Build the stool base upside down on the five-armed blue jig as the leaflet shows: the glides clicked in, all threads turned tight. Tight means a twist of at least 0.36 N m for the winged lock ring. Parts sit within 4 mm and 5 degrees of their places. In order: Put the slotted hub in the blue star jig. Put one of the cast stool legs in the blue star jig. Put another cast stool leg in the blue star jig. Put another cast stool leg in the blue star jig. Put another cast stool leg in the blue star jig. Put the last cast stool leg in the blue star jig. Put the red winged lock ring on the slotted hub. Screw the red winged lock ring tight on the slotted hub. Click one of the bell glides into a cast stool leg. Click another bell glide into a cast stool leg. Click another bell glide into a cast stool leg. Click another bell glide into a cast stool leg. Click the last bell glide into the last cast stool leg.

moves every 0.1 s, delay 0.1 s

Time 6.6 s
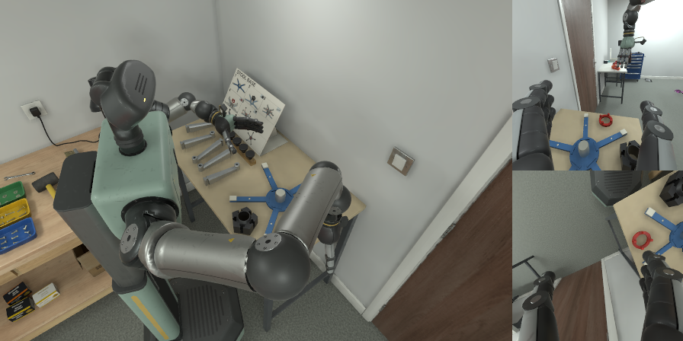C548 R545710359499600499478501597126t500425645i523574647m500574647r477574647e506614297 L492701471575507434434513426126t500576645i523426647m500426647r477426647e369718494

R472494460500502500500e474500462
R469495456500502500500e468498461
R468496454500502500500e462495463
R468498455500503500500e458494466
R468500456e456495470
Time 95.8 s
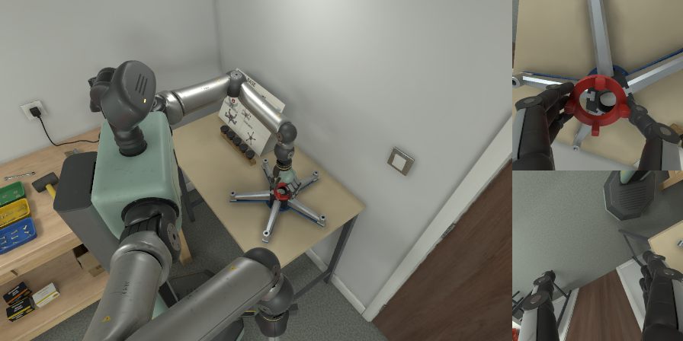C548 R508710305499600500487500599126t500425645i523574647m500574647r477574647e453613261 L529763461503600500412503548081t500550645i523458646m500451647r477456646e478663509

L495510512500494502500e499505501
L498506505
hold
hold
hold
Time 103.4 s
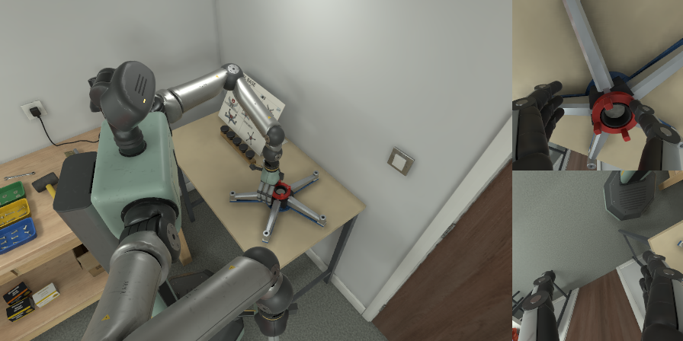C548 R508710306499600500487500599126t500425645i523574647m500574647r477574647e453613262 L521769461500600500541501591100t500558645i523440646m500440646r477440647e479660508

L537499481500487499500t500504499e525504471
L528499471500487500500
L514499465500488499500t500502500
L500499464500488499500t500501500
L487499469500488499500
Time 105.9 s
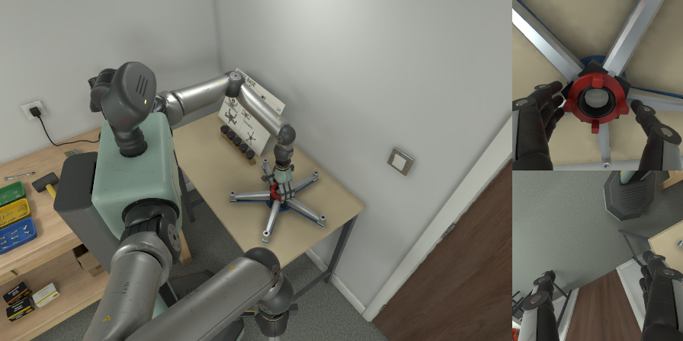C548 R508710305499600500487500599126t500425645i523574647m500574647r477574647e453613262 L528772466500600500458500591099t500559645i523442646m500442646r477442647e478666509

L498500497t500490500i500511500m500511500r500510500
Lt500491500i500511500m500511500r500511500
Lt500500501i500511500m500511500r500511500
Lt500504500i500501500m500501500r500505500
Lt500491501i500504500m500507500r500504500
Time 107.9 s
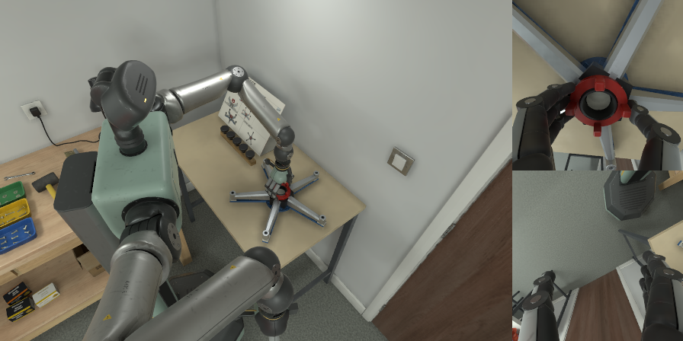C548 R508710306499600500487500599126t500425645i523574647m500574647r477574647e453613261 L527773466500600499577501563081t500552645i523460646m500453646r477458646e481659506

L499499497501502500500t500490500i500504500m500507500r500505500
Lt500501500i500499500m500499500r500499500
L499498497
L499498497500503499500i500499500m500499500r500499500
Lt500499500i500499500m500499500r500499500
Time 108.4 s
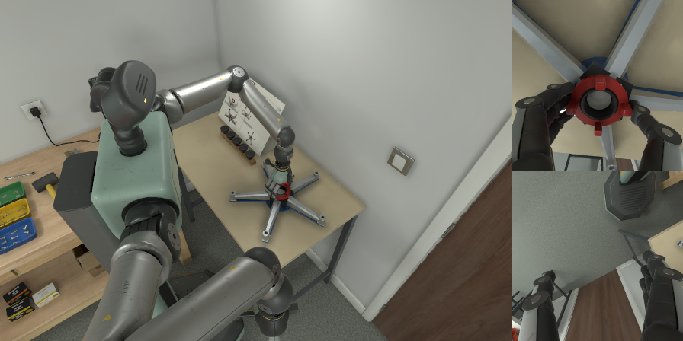C548 R508710305499600500487500599126t500425645i523574647m500574647r477574647e453613261 L527772465500600500578500563086t500555644i523458646m500451647r477457646e481659506

Lt500501500i500497500m500497500r500497500
Lt500504500i500491500m500494500r500491500
Lt500507500i500484500m500491500r500488500
Lt500511500i500485500m500489500r500486500
Lm500493500r500491500
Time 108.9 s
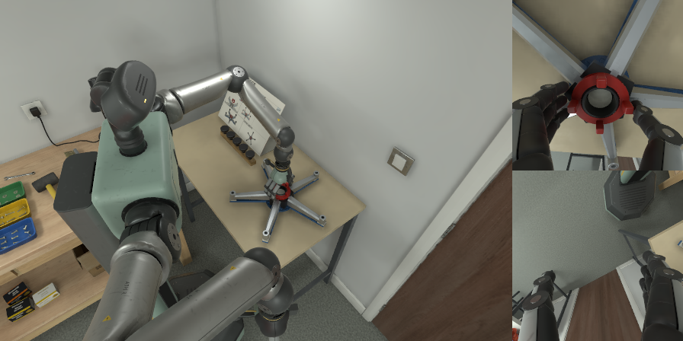C548 R508710305499600500487500599126t500425645i523574647m500574647r477574647e453613261 L527772464500600500579500562101t500562644i523444647m500442647r477445647e481659505

L499500501t500502500m500498500
Lt500497501i500499500
L499499501
L498491501t500498500e500492500
L497482503t500497500i500502500m500501500r500501500
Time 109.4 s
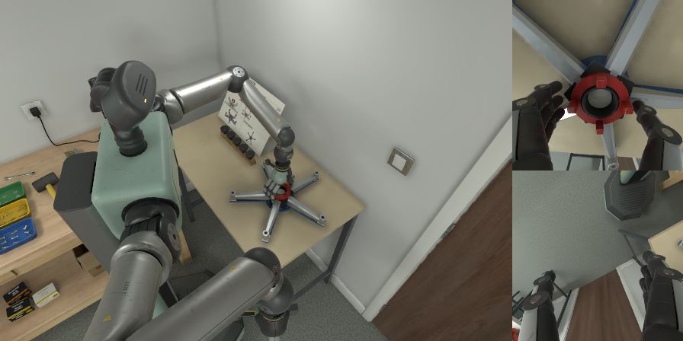C548 R508710305499600500487500599126t500425645i523574647m500574647r477574647e453613262 L527771465500600500579500562104t500562645i523440647m500440647r477441647e481657506

L494472510501497498500t500494500i500505500m500504500r500505500
L488468520502493496500t500491500i500508500m500508500r500508500
L481475531502490494500t500489500i500510500m500510500r500510500
L476487540501487493500i500511500m500511500r500511500
L474494544501486493500t500493500i500512500m500511500r500511500e456498533
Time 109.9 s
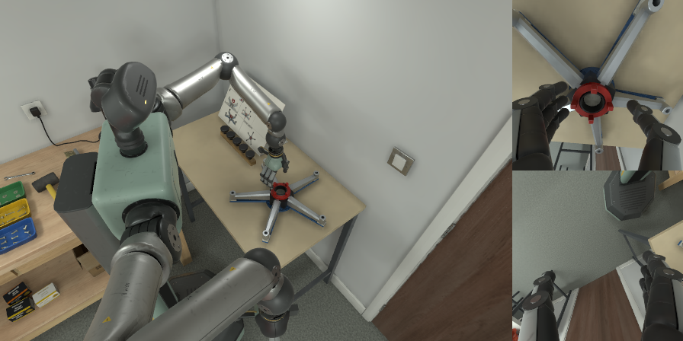C548 R508710305499600500487500599126t500425645i523574647m500574647r477574647e453613262 L520759477508600503568492573084t500552645i523451646m500450647r477451647e467651519

L474497545501486494500t500495500i500505500m500510500r500505500e455499529
L475498544500486495500t500494500i500505500m500505500r500505500e453502526
L475499544499486496500t500493500i500503500m500503500
L475499544497486498500t500497500i500505500m500504500r500505500e449513520
L475501544496486500500t500502500i500501500m500501500r500501500
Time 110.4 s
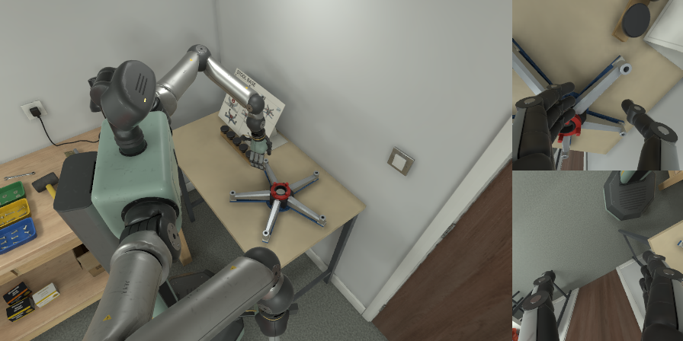C548 R508710305499600500487500599126t500425645i523574647m500574647r477574647e453613261 L507758502515599505546489588067t500545645i523459646m500459647r477459647e440653533

L475502545496486502500t500500499i500501500r500501500
L476503544495486503500t500496500
L478507541495487503500t500487499i500506500m500506500r500506500
L480511536496488503500t500499500i500500501m500500499r500500499
L487513523497492503500t500498500i500500501m500501500r500500499
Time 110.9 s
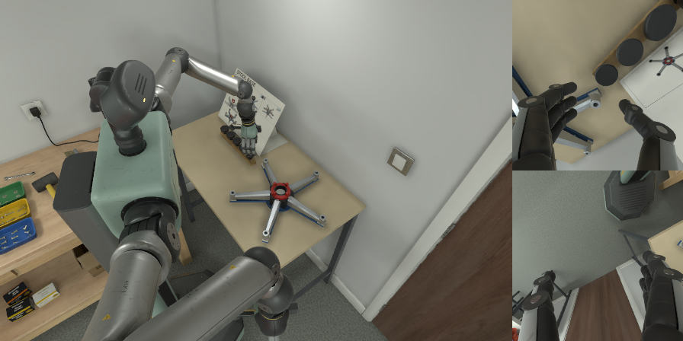C548 R508710306499600500487500599126t500425645i523574647m500574647r477574647e453613261 L494761525510599499522499597058t500539645i523463647m500463647r477463646e422658537

L494513510t500503500i500497500m500497500r500497500
L498509503500499500500
Lt500501500
hold
L498499499
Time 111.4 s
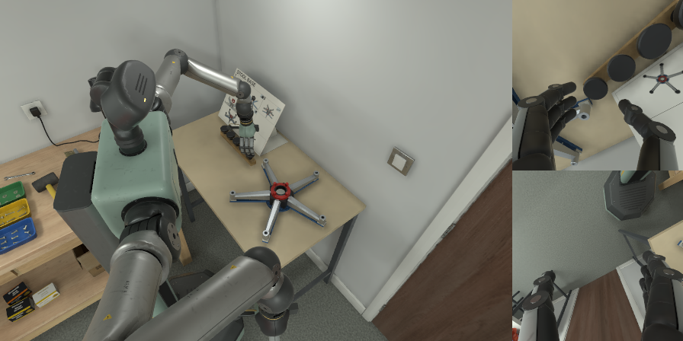C548 R508710306499600500487500599126t500425645i523574647m500574647r477574647e453613261 L493765528509600498519500598063t500541645i523460647m500460647r477460646e422659537

hold
hold
hold
hold
L500499498
hold
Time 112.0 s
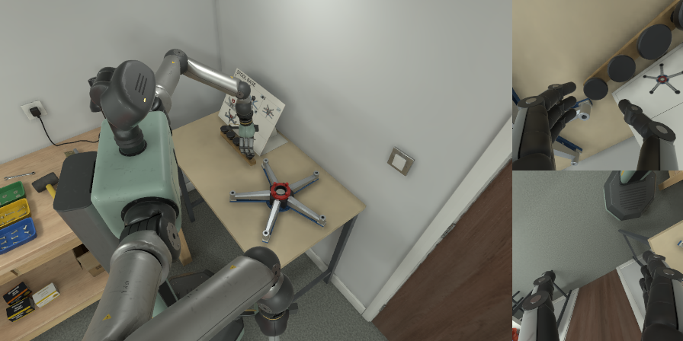C548 R508710306499600500487500599126t500425645i523574647m500574647r477574647e453613262 L493765528509600498519500598063t500541645i523460647m500460647r477460646e422659537

L500499498
hold
hold
hold
L497505500
L496512500
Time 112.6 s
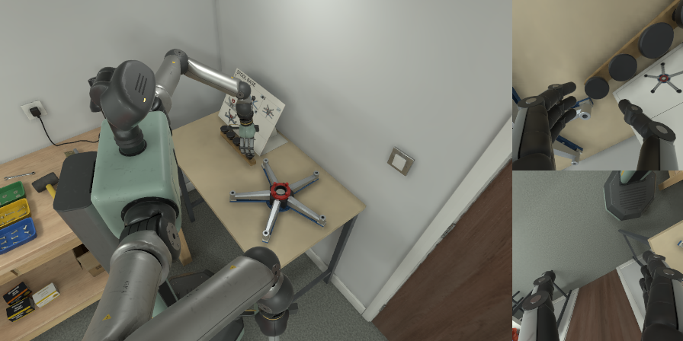C548 R508710306499600500487500599126t500425645i523574647m500574647r477574647e453613261 L493766527509600498519500598063t500541645i523460647m500460647r477460646e422659537

L497517500
L499518499500499500500t500498500i500502500m500502500r500502500
L499516499t500495500i500505500m500505500r500505500
L500511499500500500500t500491500i500509500m500509500r500509500
L499505500t500489500i500511500m500511500r500511500
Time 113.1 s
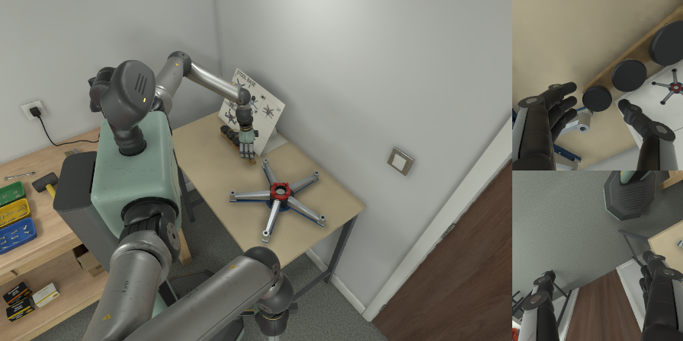C548 R508710306499600500487500599126t500425645i523574647m500574647r477574647e453613262 L492775527508600498518500598058t500539645i523463647m500463647r477463646e425661536

Lt500488500i500511500m500512500r500512500
Lt500488500i500512500m500512500r500512500
Lt500499500i500508500m500501500r500508500
L499498499t500489497i500504499m500508498r500503499
L500492499t500477491i500507497m500515495r500506497
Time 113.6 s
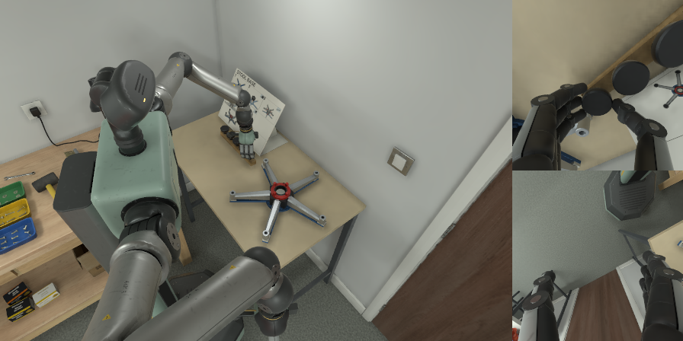C548 R508710306499600500487500599126t500425645i523574647m500574647r477574647e453613261 L492775527509600498519500598044t500531646i523478647m500469648r477477647e425661536

L500483500t500467486i500511495m500521494r500511495
L499470500t500470487m500522493r500512496
L500459498t500469487i500512496m500526492r500515495
L508457488501501499500
L517462477502503499500t500470488
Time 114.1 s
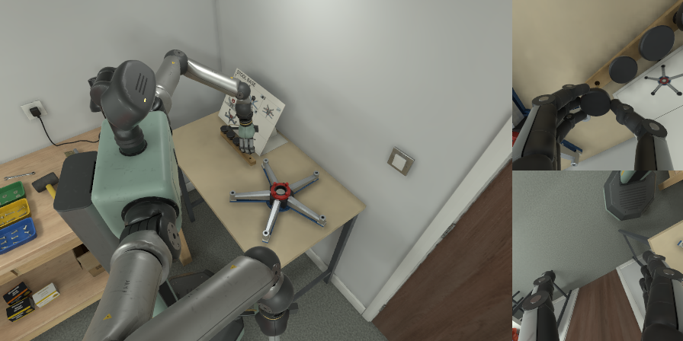C548 R508710306499600500487500599126t500425645i523574647m500574647r477574647e453613261 L493761527509600498519500598041t500527644i523480645m500468647r477477646e421658537

L526474467502504498500e526488497
L532486461502504497500t500472489i500510497m500525493r500513496e535489495
L534491458502504497500t500475491i500509498m500523494r500512497e541491492
L533492458501505497500t500479493i500507498m500521494r500510497
L533492458501505496500
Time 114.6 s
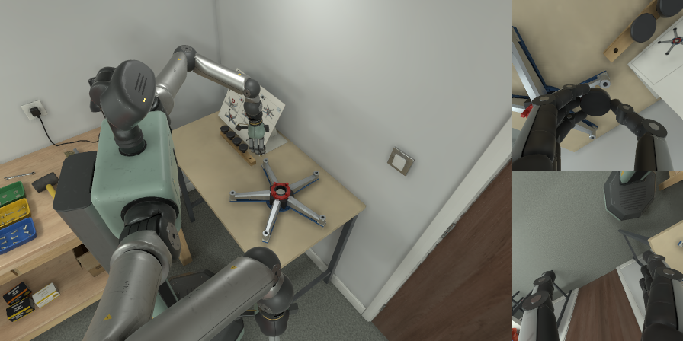C548 R508710306499600500487500599126t500425645i523574647m500574647r477574647e454613262 L509751507514599501526495597041t500527644i523480645m500468647r477477646e439653533

L532493458501504497500
L532494458501504498500
L534496458501505498500e547495476
L534498459501505499500e544495474
L534499458500505500500e544497470
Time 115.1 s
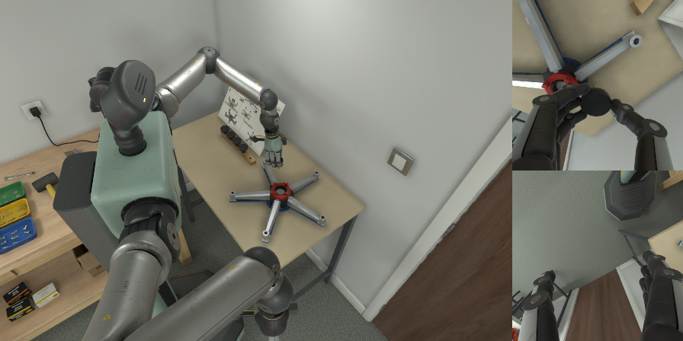C548 R508710305499600500487500599126t500425645i523574647m500574647r477574647e453613261 L528748484518598502534492594041t500527644i523480645m500468647r477477646e463650522

L533500459500505501500e542499467
L533501458499504501500
L533504459499504502500
L534504459498505502500
L534506459498505503500
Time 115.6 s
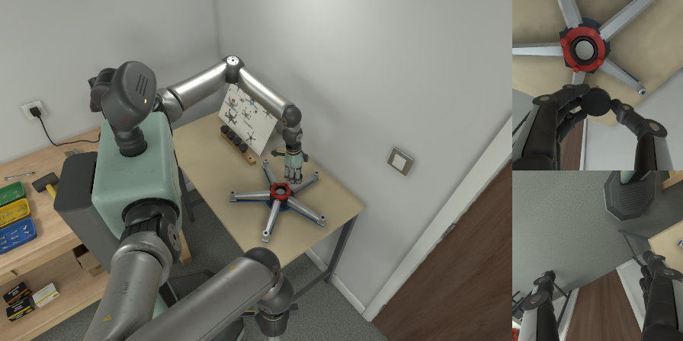C548 R508710305499600500487500599126t500425645i523574647m500574647r477574647e453613262 L548749461515599499542494590041t500527644i523480645m500468647r477477646e484652501

L534506460498505504500t500477492m500522494
L533507460498505504500
L532509462498504503500t500479493i500506498m500521494r500509498
L527513467498504502500t500475491i500508497m500523493r500511497
L521515475498503502500t500477492i500507498m500522494r500510497
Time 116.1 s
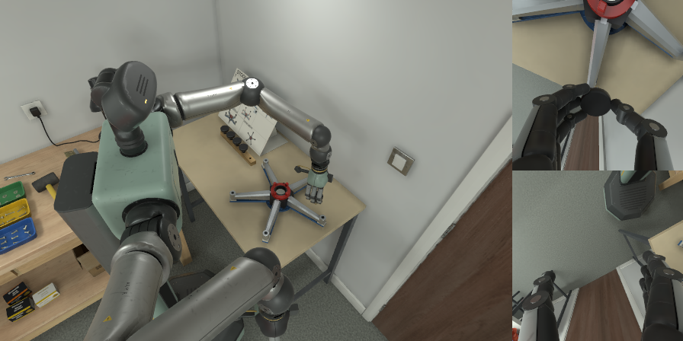C548 R508710305499600500487500599126t500425645i523574647m500574647r477574647e453613262 L566754439507600494550501586041t500527644i523480645m500468647r477477646e499658471

L512516486t500474490i500509497m500524493r500512496
L505514494t500479493i500506498m500521494r500509497
L500508500500500499500r500509498
hold
hold
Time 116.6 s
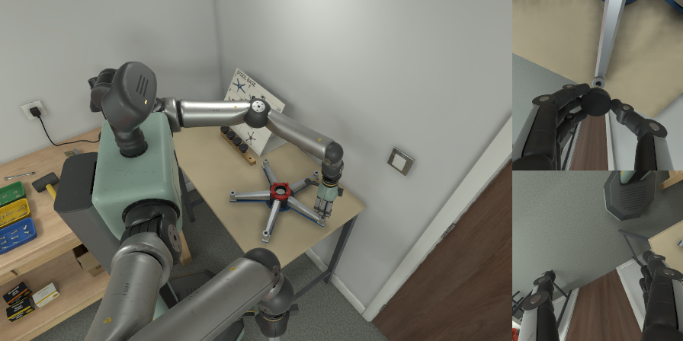C548 R508710305499600500487500599126t500425645i523574647m500574647r477574647e453613262 L571761433505600493552503585041t500528644i523480645m500468647r477477646e501664461

hold
hold
hold
L498499502
L497499503
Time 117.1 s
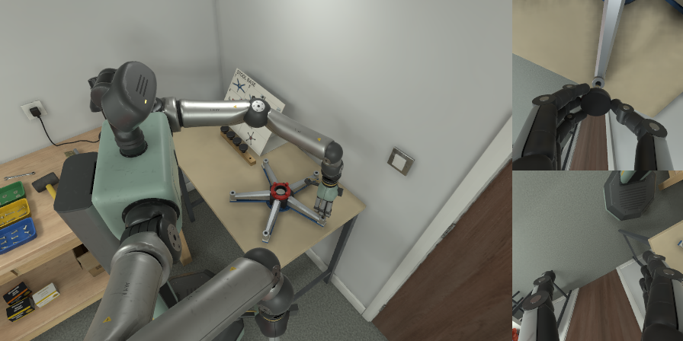C548 R508710305499600500487500599126t500425645i523574647m500574647r477574647e453613262 L571761433506600493552503585041t500528644i523480645m500468647r477477646e501664461

L497499502
hold
hold
hold
hold
hold
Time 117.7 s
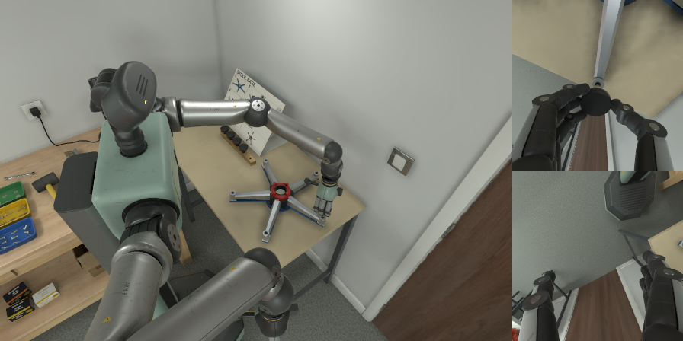C548 R508710305499600500487500599126t500425645i523574647m500574647r477574647e453613262 L571761434506600493552503585041t500528644i523480645m500468647r477477646e501664462

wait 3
L498501502
L498502502
L498503502
L498504501
L498506501
L498508501
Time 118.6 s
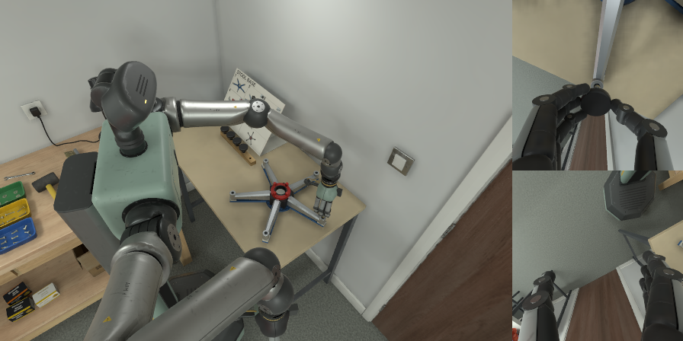C548 R508710305499600500487500599126t500425645i523574647m500574647r477574647e453613262 L571764434506600493552503585041t500528644i523480645m500468647r477477646e500665461

L498510500
L498511501
L498512501
L498511501
L498510500t500477493i500506499m500523494
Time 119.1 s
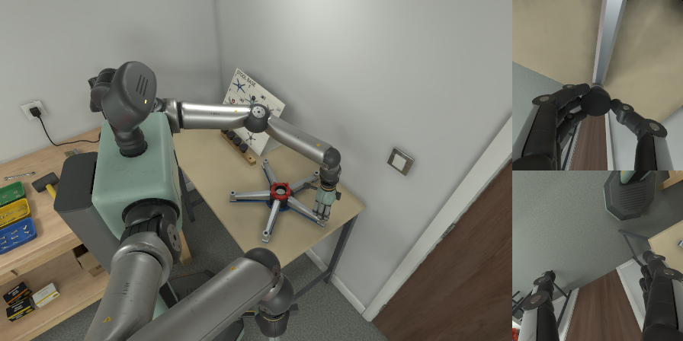C548 R508710305499600500487500599126t500425645i523574647m500574647r477574647e453613262 L571769434506600493552503585041t500527644i523480645m500468647r477477646e500669459

L498513500t500474491i500508499m500524493r500511497
L498513501t500470488i500511497m500522495r500513496
L498511501t500469487i500512496m500523495r500514496
L498506501
L498500502
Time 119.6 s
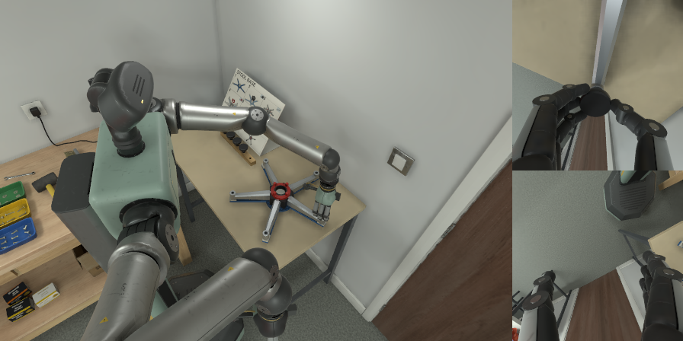C548 R507710305499600500487500599126t500425645i523574647m500574647r477574647e454613262 L571770434506600493552503585041t500527644i523480645m500468647r477478646e500670458

L499496502
L499493502500500500500
L499492502
hold
hold
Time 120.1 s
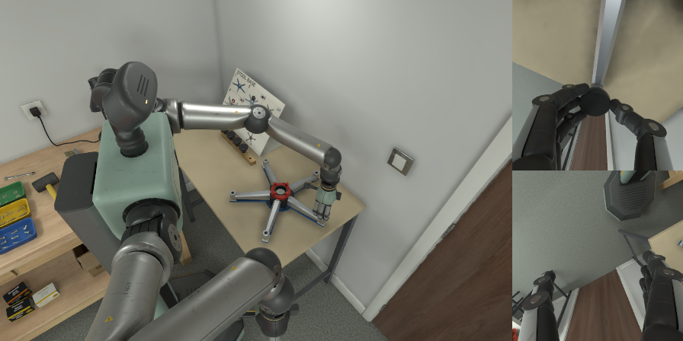C548 R508710305499600500487500599126t500425645i523574647m500574647r477574647e453613262 L571769435505600493552504585041t500526644i523479646m500467647r477477646e500668460

hold
L499498501t500476490i500511496m500520495r500512496
L499501501t500490498i500504499m500508499r500505499
Lt500501500i500499500m500500501r500499500
Lm500499500
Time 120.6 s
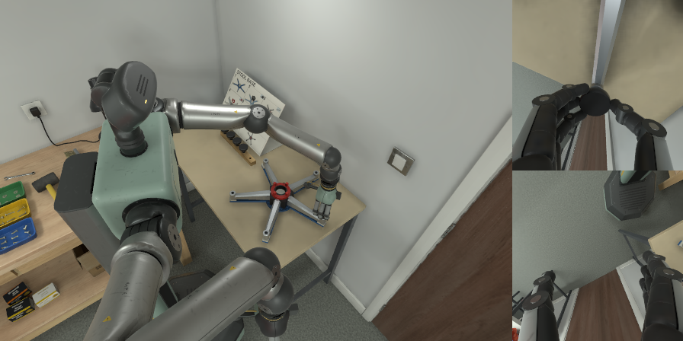C548 R508710305499600500487500599126t500425645i523574647m500574647r477574647e453613262 L571769435506600493552503585042t500527644i523479646m500467647r477477646e500669459

Li500499500r500499500
Lt500500499m500499500
Lt500502500i500498500m500498500r500498500
L497497500t500501500
L497488501t500505500i500493499m500496499r500493499e500490502
L494479505t500509501i500487500m500494499r500489500
L486472514500499499500t500512500i500486500m500492499r500488500
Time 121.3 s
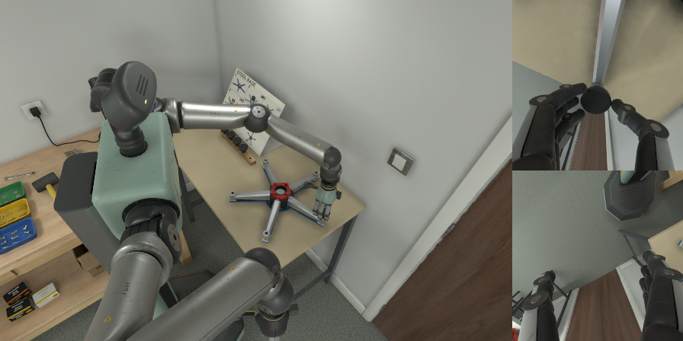C548 R508710305499600500487500599126t500425645i523574647m500574647r477574647e453613262 L571765435506600493552503585051t500531644i523473646m500462647r477471646e500664463

L478472525501497498500t500509501i500490501m500495500
L470480535502496497500m500498500r500495500
L465492540502496497500m500501500
L464498542502496497500i500499500m500502500
L464499541502496497500m500503500e472494548
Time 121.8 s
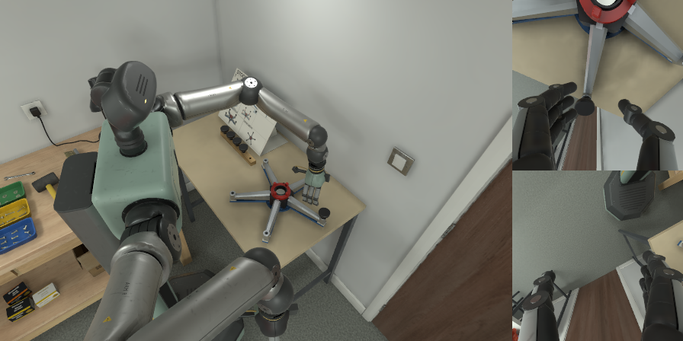C548 R508710305499600500487500599126t500425645i523574647m500574647r477574647e453613261 L558756451511599497547498588066t500541645i523461647m500457647r477460646e490657493

L464499540502496497500e470494544
L464499541501496497500e468496540
L464499542501496498500
L464500542501496498500
L465500541501496498500
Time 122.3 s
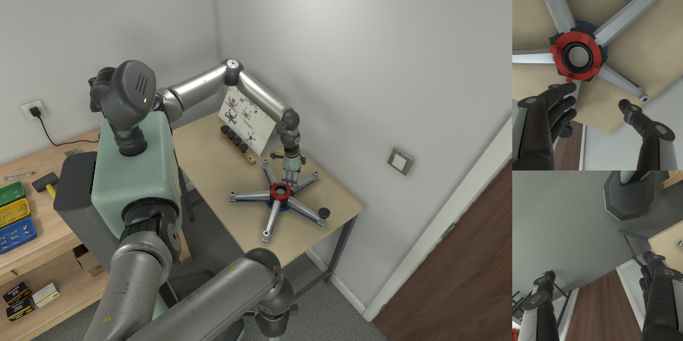C548 R508710305499600500487500599126t500425645i523574647m500574647r477574647e453613261 L539756474517599501539492592064t500541645i523460647m500459647r477460646e471654516

L465501541500496499500
L465501541500496500500
L465501541500496500500
L465502541499496501500e457501520
L465502541499496501500e459500516
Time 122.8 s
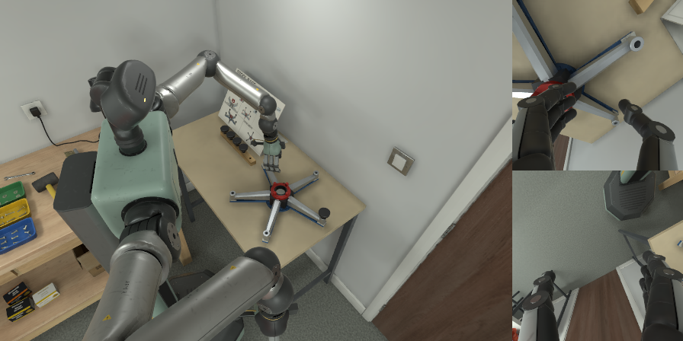C548 R508710305499600500487500599126t500425645i523574647m500574647r477574647e453613261 L520757496518598502532492594064t500541645i523460647m500459647r477460646e447655531

L465502541499497502500
L465502541499497503500
L465503541498496503500
L466503541498496503500
L466503541498496503500
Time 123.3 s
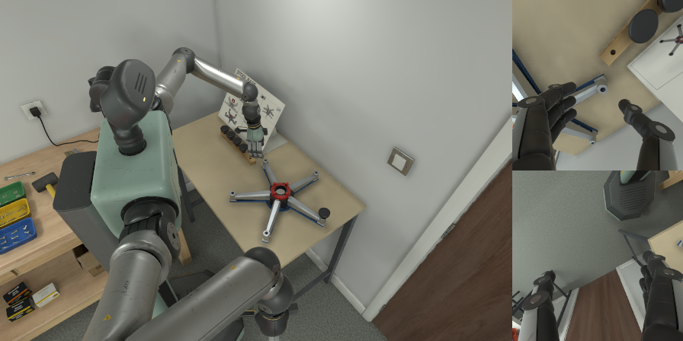C548 R508710306499600500487500599126t500425645i523574647m500574647r477574647e454613261 L501758519514599500526496597064t500541645i523460647m500459647r477460646e424657536

L466503541499496503500
L468507537499496503500
L473510531499497502500
L483513520499498502500
L492513509
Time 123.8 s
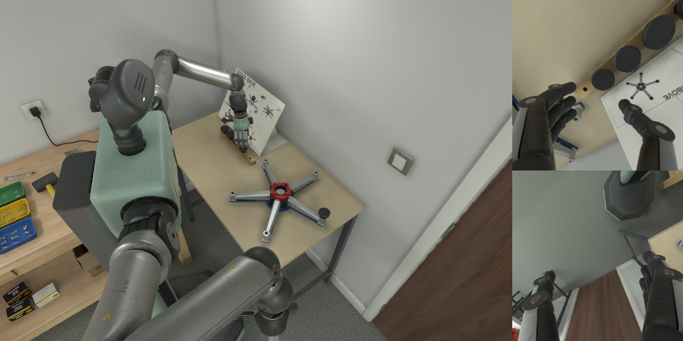C548 R508710306499600500487500599126t500425645i523574647m500574647r477574647e454613261 L484762539509600498520500598064t500541645i523460647m500459647r477460646e411660537

L497508502
L499502500
hold
hold
hold
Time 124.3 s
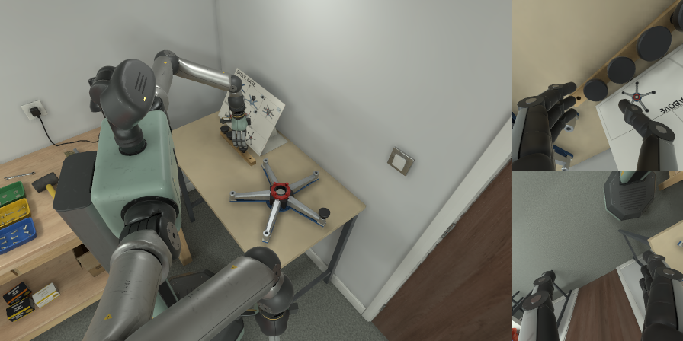C548 R508710306499600500487500599126t500425645i523574647m500574647r477574647e454613261 L483766540508600498519500598064t500541645i523460647m500459647r477460646e412660537

hold
L500500498
hold
hold
L499500499
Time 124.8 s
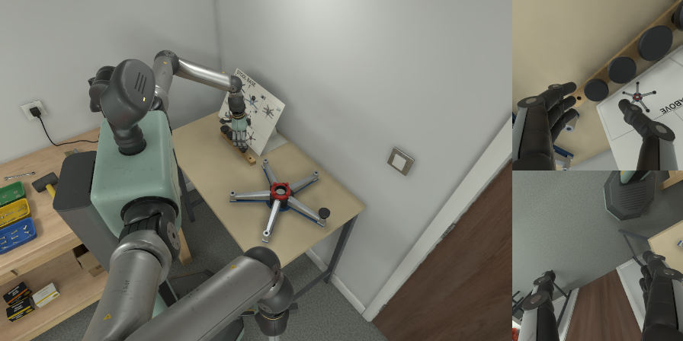C548 R508710306499600500487500599126t500425645i523574647m500574647r477574647e454613261 L483766540508600498519500598064t500541645i523460647m500459647r477460646e412660537

L499505498500499500500
L500510498
L500515499
L500518499t500498500i500502500m500502500r500502500
L500516498t500495500i500505500m500505500r500505500
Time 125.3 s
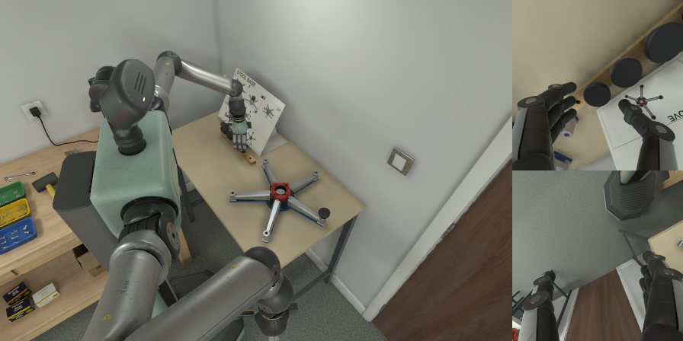C548 R508710306499600500487500599126t500425645i523574647m500574647r477574647e454613261 L483772540508600498519500598063t500541645i523461647m500460647r477460646e415661537

L500510499500500499500t500491500i500509500m500508500r500509500
L499505500t500489500i500511500m500511500r500511500
Lt500488500i500512500m500512500r500512500
Lt500488500i500512500m500512500r500512500
Lt500499499i500504500m500501499r500504500
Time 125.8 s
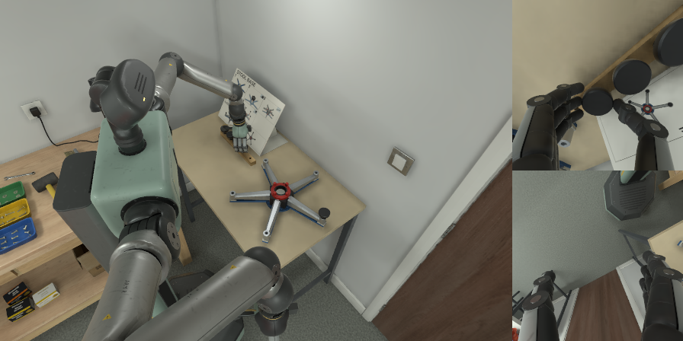C548 R508710306499600500487500599126t500425645i523574647m500574647r477574647e454613261 L484776540509600498519500598043t500531646i523475647m500469648r477475647e416662537

L499498499t500488496i500503499m500508498r500502499
L499491499t500476491i500507497m500515495r500507497
L499482499t500468486i500513495m500521494r500512495
L500469499t500470487i500513495m500523493r500511496
L501460496501501500500t500470488i500516495m500526493r500512497
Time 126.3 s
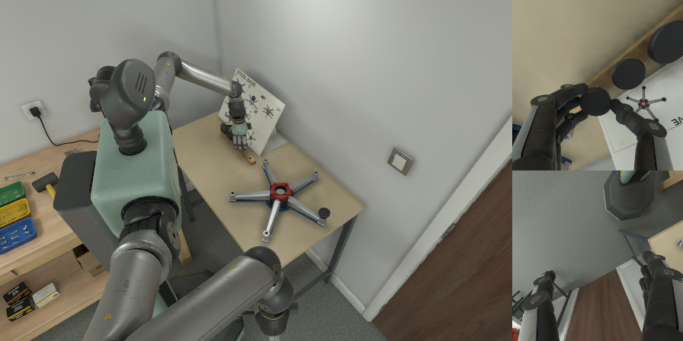C548 R508710306499600500487500599126t500425645i523574647m500574647r477574647e454613261 L484768539509600498519500598041t500526644i523477646m500467647r477479645e413661537

L504461482501505499500r500511497
L508468466502510498500
L512481455503513498500i500515495m500527492
Re501500501 L515492449503514498500e522493501
L515497447503515498500
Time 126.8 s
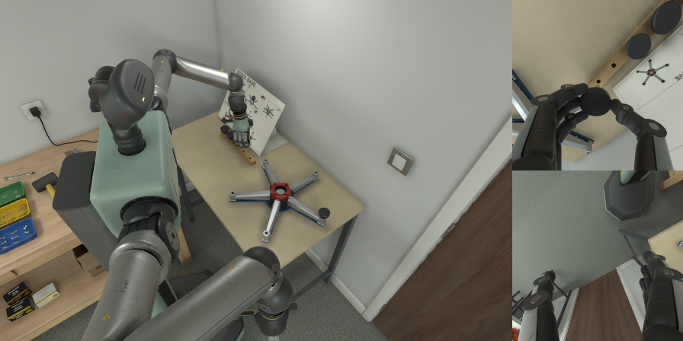C548 R508710306499600500487500599126t500425645i523574647m500574647r477574647e454613261 L489755521512599500536495593041t500527644i523477646m500468647r477480645e414658537

L515497448503515498500
L513498447503515498500
L513497447503515498500e542493494
L512498447502515499500e546492491
L512499447502515500500
